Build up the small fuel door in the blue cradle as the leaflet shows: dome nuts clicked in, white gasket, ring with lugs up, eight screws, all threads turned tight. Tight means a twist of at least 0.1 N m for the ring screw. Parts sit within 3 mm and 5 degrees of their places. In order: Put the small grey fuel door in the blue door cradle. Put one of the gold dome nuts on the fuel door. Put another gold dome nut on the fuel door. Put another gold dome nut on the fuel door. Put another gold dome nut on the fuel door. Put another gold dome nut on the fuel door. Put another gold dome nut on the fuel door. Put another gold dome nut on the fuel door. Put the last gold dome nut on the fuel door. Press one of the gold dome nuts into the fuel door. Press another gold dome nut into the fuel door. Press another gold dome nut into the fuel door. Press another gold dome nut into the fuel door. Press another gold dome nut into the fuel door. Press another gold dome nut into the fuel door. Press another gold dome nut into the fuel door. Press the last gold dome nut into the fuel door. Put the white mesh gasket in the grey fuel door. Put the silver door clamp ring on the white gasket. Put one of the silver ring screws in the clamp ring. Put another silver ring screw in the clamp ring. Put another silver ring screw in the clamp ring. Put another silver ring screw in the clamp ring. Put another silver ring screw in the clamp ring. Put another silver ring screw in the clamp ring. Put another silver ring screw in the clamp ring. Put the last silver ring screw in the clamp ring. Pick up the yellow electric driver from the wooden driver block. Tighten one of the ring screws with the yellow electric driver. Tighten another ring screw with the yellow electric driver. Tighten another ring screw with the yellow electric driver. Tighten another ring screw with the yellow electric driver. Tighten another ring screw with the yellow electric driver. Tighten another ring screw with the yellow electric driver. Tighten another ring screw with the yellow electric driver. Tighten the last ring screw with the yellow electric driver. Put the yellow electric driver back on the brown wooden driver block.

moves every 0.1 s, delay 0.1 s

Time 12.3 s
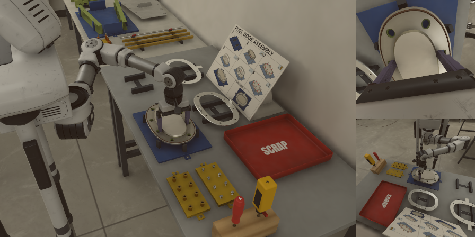C538 R494723518500600500409500459108e414660559

R499505500500500500510
R499502500
hold
hold
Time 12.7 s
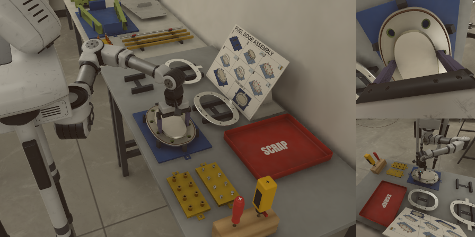C538 R494724518500600500409500459110e414660559

hold
hold
R499493500
R500485497501499500460
R502484486501494500460
